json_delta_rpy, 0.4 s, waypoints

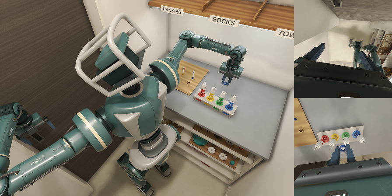R -157 -549 215, 1 0 -100, -98 -19 -1, 20. L 312 402 250, 0 0 -100, 0 -100 0, 110. Base. Camera -375 241 943, 51 -40 -76, -69 -72 -9

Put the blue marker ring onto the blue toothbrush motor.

{"right": {"position": {"x": -71.0, "y": 1.2, "z": -7.2}, "rotation": {"roll": -0.2, "pitch": 0.2, "yaw": -4.7}, "grip": 0.10}, "left": {"position": {"x": -0.1, "y": 0.0, "z": 0.2}}, "base": {"forward": -0.1, "left": 0.1, "turn_left": 0.0}}
